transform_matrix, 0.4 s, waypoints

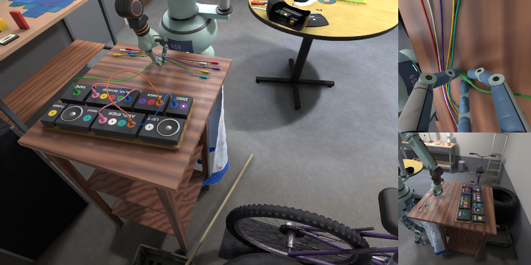R 336 19 889, -21 19 -96, 69 -67 -28, 16, tips 0 -19 147, 13 7 147, -13 7 147. Base. Camera 1146 456 1478, -60 -21 -77, -27 96 -5
matrix: 0.694 0.689 -0.206 0.336 0.720 -0.667 0.193 0.019 -0.004 -0.282 -0.959 0.889; gripper: 0.016; thumb: 0.000 -0.019 0.147; index: 0.013 0.007 0.147; middle: -0.013 0.007 0.147
base: 0.000 0.000 0.000

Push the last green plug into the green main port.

matrix: 0.694 0.690 -0.207 0.332 0.720 -0.667 0.192 0.022 -0.006 -0.282 -0.959 0.888; gripper: 0.000; thumb: 0.000 -0.013 0.144; index: 0.006 0.004 0.143; middle: -0.006 0.004 0.143
